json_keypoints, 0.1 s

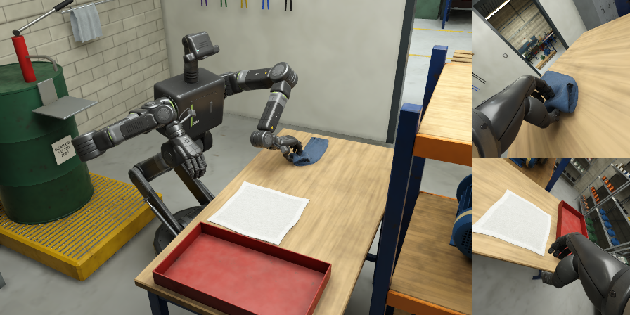R 411 -324 162, 0 0 -100, 100 0 0, 45, tips 15 17 124, 21 76 125, 4 77 125, -12 76 122, -28 79 109. L 489 169 23, 6 37 -93, -15 -91 -38, 31, tips 15 -28 123, 21 -72 125, 4 -75 125, -13 -74 122, -27 -76 109. Base. Camera 1431 -1144 953, -61 62 -50, 73 68 -5
{"right": {"points": [411.2, -324.7, 282.0, 378.8, -324.3, 162.0, 443.5, -324.3, 162.0], "thumb": [14.8, 17.0, 124.3], "index": [21.0, 76.2, 125.0], "middle": [3.7, 77.1, 124.8], "ring": [-12.5, 76.4, 121.9], "little": [-27.5, 78.7, 109.3]}, "left": {"points": [481.5, 124.2, 133.9, 484.8, 145.8, 13.2, 492.5, 191.9, 32.3], "thumb": [15.5, -28.3, 122.6], "index": [21.1, -72.5, 124.6], "middle": [4.2, -75.1, 124.7], "ring": [-12.6, -73.8, 121.9], "little": [-27.4, -76.1, 109.4]}, "base": [0.0, 0.0, 0.000]}

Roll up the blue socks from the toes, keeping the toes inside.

{"right": {"points": [411.1, -324.7, 282.3, 378.7, -324.3, 162.3, 443.5, -324.2, 162.3], "thumb": [14.7, 17.1, 124.3], "index": [21.1, 75.4, 125.0], "middle": [3.7, 77.0, 124.8], "ring": [-12.5, 76.5, 121.9], "little": [-27.5, 78.9, 109.3]}, "left": {"points": [481.3, 125.9, 132.9, 487.1, 161.7, 18.1, 490.1, 180.0, 25.7], "thumb": [17.5, -50.0, 115.1], "index": [20.1, -58.0, 121.6], "middle": [4.1, -65.6, 122.7], "ring": [-12.6, -68.9, 121.9], "little": [-27.4, -70.5, 109.3]}, "base": [0.1, 0.0, 0.000]}
